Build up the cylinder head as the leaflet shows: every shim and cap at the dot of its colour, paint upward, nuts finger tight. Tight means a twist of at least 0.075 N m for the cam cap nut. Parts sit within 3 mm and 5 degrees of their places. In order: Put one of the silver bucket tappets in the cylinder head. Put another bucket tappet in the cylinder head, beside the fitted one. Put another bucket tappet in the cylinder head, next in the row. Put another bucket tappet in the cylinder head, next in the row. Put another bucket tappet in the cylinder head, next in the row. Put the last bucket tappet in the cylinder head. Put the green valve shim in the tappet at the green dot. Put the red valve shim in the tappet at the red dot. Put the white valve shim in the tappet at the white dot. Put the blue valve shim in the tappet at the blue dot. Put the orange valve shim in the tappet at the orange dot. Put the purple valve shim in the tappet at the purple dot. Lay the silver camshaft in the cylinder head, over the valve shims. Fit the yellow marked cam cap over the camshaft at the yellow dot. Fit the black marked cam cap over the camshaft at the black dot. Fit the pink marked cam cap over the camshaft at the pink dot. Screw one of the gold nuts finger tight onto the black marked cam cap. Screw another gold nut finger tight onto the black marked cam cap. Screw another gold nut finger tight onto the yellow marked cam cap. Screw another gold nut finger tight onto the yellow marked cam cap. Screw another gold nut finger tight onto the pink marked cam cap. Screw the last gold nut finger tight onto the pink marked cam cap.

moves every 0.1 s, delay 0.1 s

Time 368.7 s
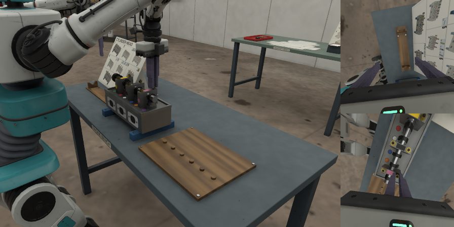C526 R485585485499600500569500573012e495496414 L399577570500600500581500559128e326524560

R500500500500502500500
R500500500500496500500
R500500500500475500500
R500500500500454500500
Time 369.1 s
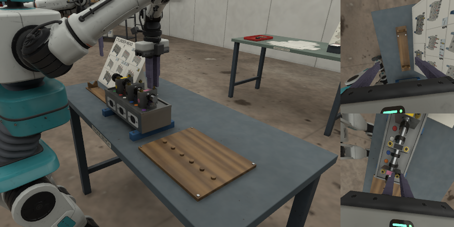C526 R485585485499600500560500580019e495496414 L399577570500600500581500559128e326524560

R501501500500445500500e506510497
R501501500500443500500
R500500500500443500500
R500500500501443500500
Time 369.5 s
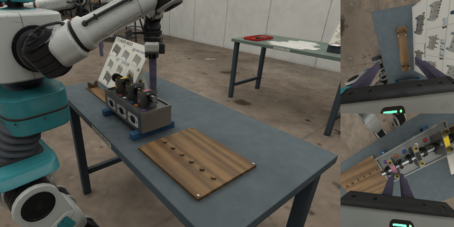C526 R485585485500600500479500598019e498501413 L399577570500600500581500559128e326524560

R500500500501442500500e505509498
R500500500500442500500
R500500500500443500500
R500500500500443500500
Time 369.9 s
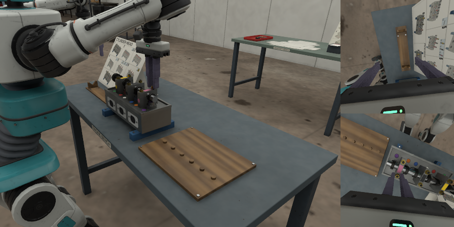C526 R485585485500600500411500546019e500506412 L399577570500600500581500559128e326524560

R500500500500443500500e503508500
R500500500500443500500
R500500500500443500500
R500500500500443500500e502507500
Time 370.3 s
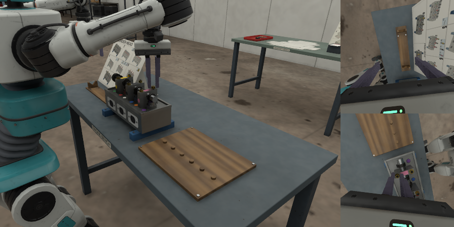C526 R485585485500600500404500472019e502509412 L399577570500600500581500559128e326524560

R500500500500443500500
R500500500500443500500
R500500500499443500500e502506501
R500500500499443500500
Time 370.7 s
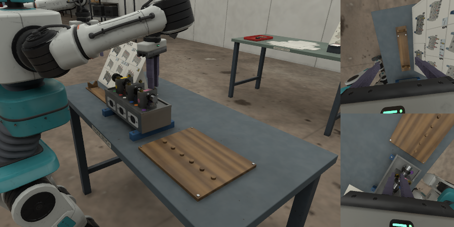C526 R485585485500600500469500405019e503513412 L399577570500600500581500559128e326524560

R499500500500442500500
R500500500500442500500e502506499
R500500500500443500500
R500500501500443500500
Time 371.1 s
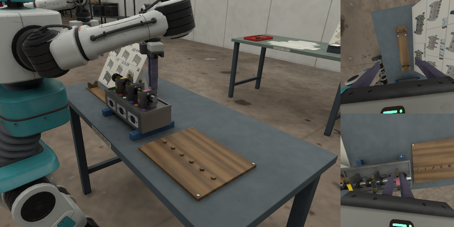C526 R485585485500600500544500410019e504515412 L399577570500600500581500559128e326524560

R500501500499443500500e501504501
R501500500499447500481
R500500500500467500500
hold
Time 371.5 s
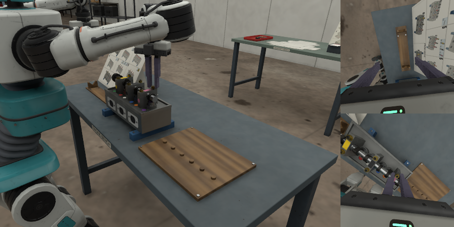C526 R485585485500600500596500472016e504518412 L399577570500600500581500559128e326524560

R500500500500498500500
hold
hold
R500500500500525500500
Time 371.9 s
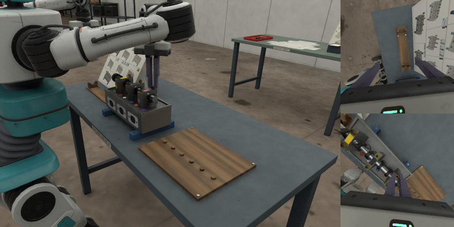C526 R485585485500600500596500474012e504518412 L399577570500600500581500559128e326524560

R500500500500549500500
R500500500500557500500e498492499
R500500500500557500500
R500500500500557500500
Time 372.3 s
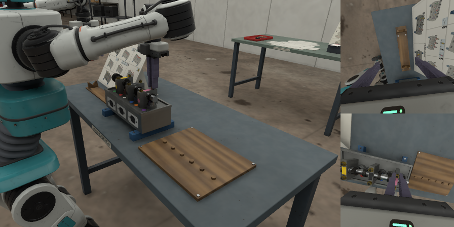C526 R485586485500600500548500412012e504516412 L399577570500600500581500559128e326524560

R500500500500557500500e498492500
R500500500500557500500
R500500500500557500500
R500500500500557500500
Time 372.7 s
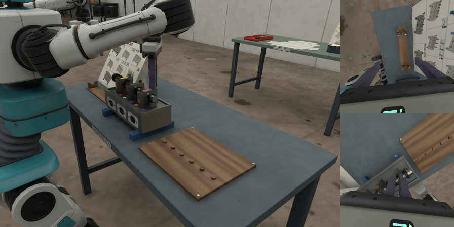C526 R485586485500600500474500403012e503513412 L399577570500600500581500559128e326524560

R500500500500558500500e497491501
R500500500500558500500
R500500500500557500500
R500500500500557500500e496491501
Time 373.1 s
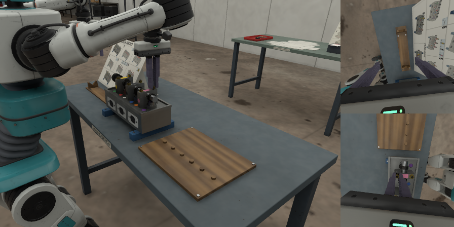C526 R485586485500600500405500468012e502510412 L399577570500600500581500559128e326524560

R500500500500557500500
R500500501500557500500
R500500500500557500500
R500500500500558500500e495488502
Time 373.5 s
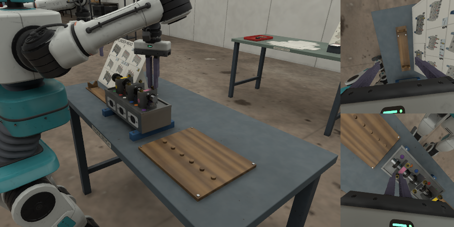C526 R485586485500600500409499542012e501507412 L399577570500600500581500559128e326524560

R500500500499558500500
R501500500500557500500
R501500500500557500500
R501500500499557500500e493487503
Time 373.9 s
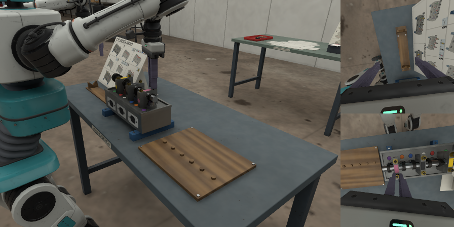C526 R485586485499600501485499599012e499501412 L399577570500600500581500559128e326524560

R501500500499557500500
R501500500499557499500
R501500500499553499510
R501500500500533499507
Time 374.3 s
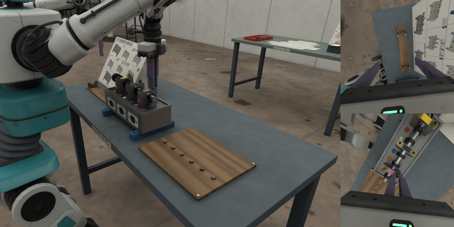C526 R485586485499600500564500577012e495496414 L399577570500600500581500559128e326524560

R501500500500512500500
R500500499
R499500499500496500500
R499500500500475500500
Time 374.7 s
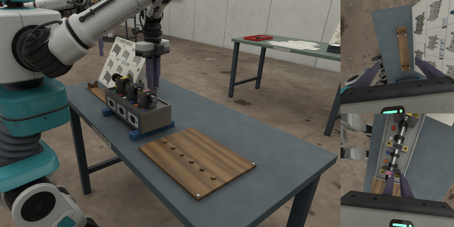C526 R485586485500600501570500571019e495496413 L399577570500600500581500559128e326524560

R500500500500454500500
R501500500500445500500e505510499
R500500500500443500500
R500500500500442500500
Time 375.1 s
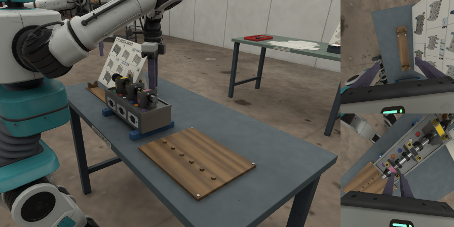C526 R485586485499600500511500599019e497499413 L399577570500600500581500559128e326524560

R500500500500442500500
R500500500500443500500e504507499
R500500500500443500500
R500500500500443500500
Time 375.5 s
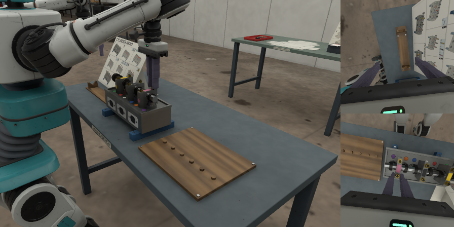C526 R485586485500600500423500564019e500504413 L399577570500600500581500559128e326524560

R500501500501443500500
R500501500500443501500
R500500500500443500500e502507501
R500499501500443500500
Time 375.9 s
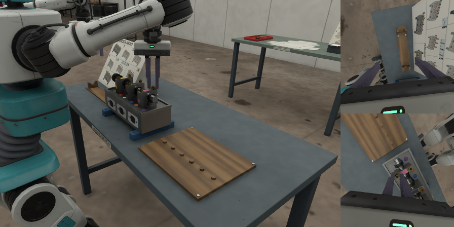C526 R485586485500600500400500494019e502509412 L399577570500600500581500559128e326524560

R500500500500443500500
R500500500500443500500e503508500
R500500500500443500500
R500500500500442500500e502506500
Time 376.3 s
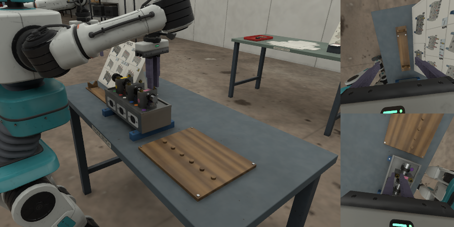C526 R485586485500600500449500414019e503512412 L399577570500600500581500559128e326524560

R499501500500442501500
R500500500500443500500
R501500500500443500500e501504501
R500500500499443500500
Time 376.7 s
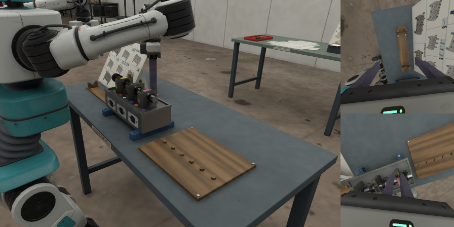C526 R485586485500600500534500406019e504515412 L399577570500600500581500559128e326524560

R499500500500443500500
R500500500500443500500
R501500500500447500481e501505500
R500500500500467500500
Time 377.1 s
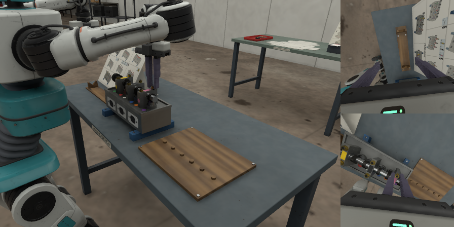C526 R485586485500600500593500463019e504518412 L399577570500600500581500559128e326524560

R499500500500488500500
hold
hold
hold
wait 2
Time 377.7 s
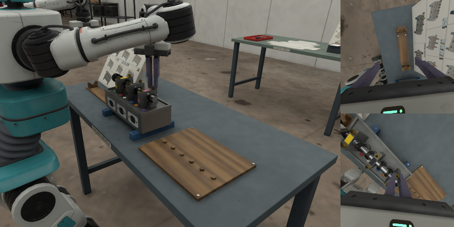C526 R485586485500600500596500473012e504518412 L399577570500600500581500559128e326524560

R500500500500525500500
R500500500500549500500e499495499
R500500500500556500500
R500500500500557500500e498492501
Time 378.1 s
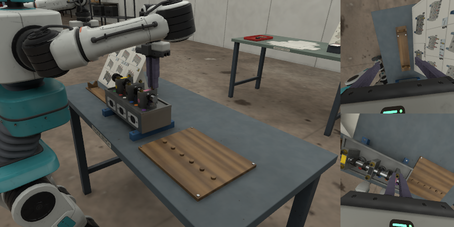C526 R485586485500600500566500425012e504517412 L399577570500600500581500559128e326524560

R500500500500557500500
R500501500500557500500
R500500500500557500500e498493500
R500500500500557500500
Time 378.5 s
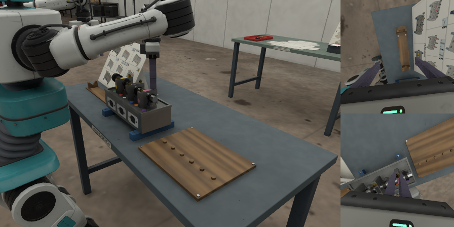C526 R485586485500600500496500400012e504515412 L399577570500600500581500559128e326524560

R500500500500557500500
R500500500500558500500e497492500
R500500500500558500500
R500500500500557500500
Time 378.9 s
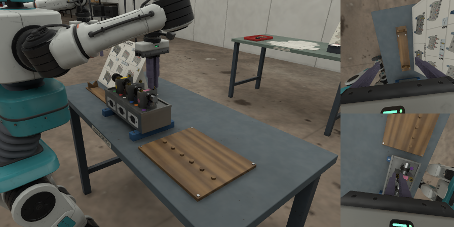C526 R485586485500600500421500439012e503511412 L399577570500600500581500559128e326524560

R500500500500557500500e497491501
R500501500500557500500
R500501500500557500500
R500501500500557500500e496490501
